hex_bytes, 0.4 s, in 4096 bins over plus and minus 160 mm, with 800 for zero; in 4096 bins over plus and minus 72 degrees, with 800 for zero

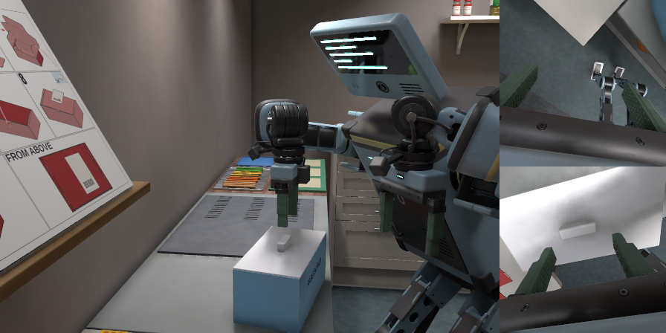R 83 324 1016, 1 100 0, 33 0 94, 74. L 271 289 790, -1 100 0, -36 -1 93, 110. Base. Camera 519, 0 21 98, 100 0 0

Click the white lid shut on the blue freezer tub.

6D695C659807802800534800800800800800800000800800800
